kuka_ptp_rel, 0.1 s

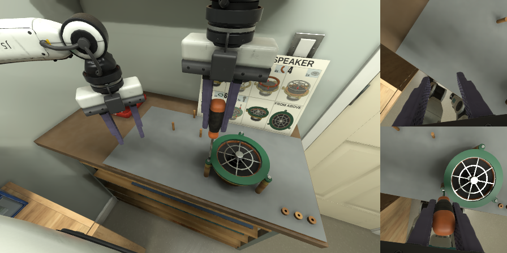R joints 136 4 -111 87 -43 81 71, 388 29 254, 0 0 -100, -1 -100 0, 29. L joints 122 61 -112 120 -74 88 -83, 380 266 150, 0 0 -100, 66 -75 0, 49. Torso joints 385. Base. Head 15 45. Camera 148 21 477, 68 18 -71, 26 -97 0

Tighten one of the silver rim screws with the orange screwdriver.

R: PTP_REL {A1 -1.93, A2 0.57, A3 2.43, A4 0.19, A5 -2.43, A6 1.46, A7 -10.88}
R: GRIP(19.1)
L: PTP_REL {A1 0.02, A2 0.06, A3 0.00, A4 0.05, A5 -0.01, A6 0.01, A7 0.01}
